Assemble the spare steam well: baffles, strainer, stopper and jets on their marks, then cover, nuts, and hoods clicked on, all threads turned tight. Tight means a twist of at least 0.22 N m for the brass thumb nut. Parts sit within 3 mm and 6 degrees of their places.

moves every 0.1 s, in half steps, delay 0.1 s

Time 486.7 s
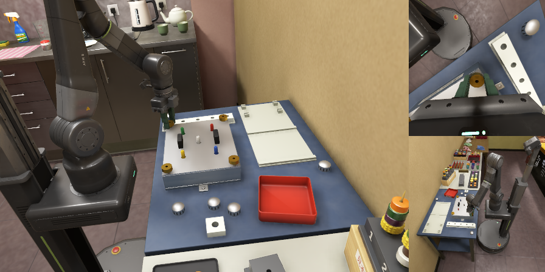C533 R454637482500600500552500585032e410502452

R500496498500612500500
R500496498500612500500
R500496498500612500500
R500496498500612500500
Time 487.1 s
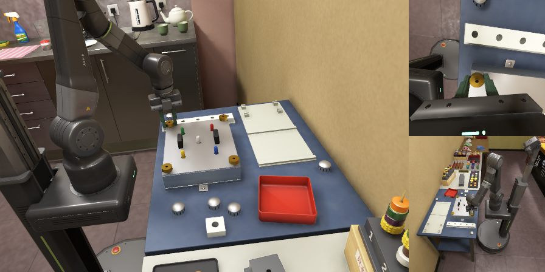C533 R454637482500600500598500518032e410502452

R500496498500606500510
R500496498500568500509
R498496498500526500500
R498496498500506500500
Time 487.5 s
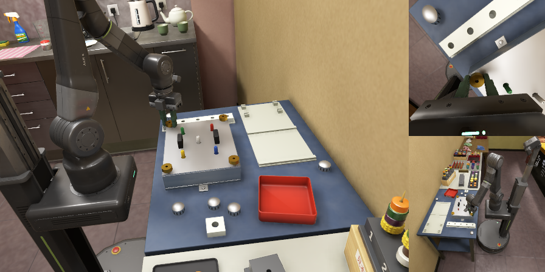C533 R454637482500600500591500458032e410502452

hold
hold
hold
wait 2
R500500498500454500500
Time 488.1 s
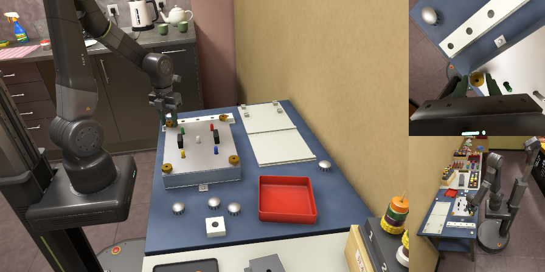C533 R454636482500600500590500457041e410502452

R500500498500408500500
R500500498500390500500
R500500500500388500500
R500500500500386500500
